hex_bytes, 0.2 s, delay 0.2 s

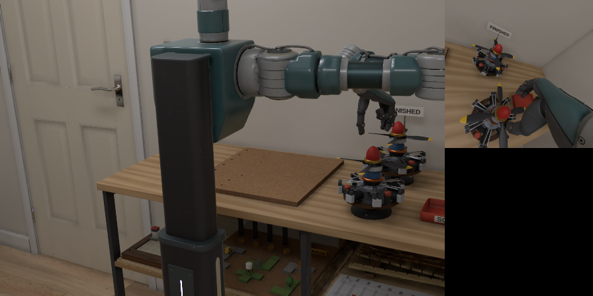R 401 442 1518, -1 100 0, 91 1 42, 65, tips 15 7 125, 24 87 125, 6 87 125, -10 40 66, -21 39 59. Base. Camera 695, -1 30 95, 100 5 0

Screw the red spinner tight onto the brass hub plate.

80080080080080080051E800800800800800800800800800800800800800800800800800800
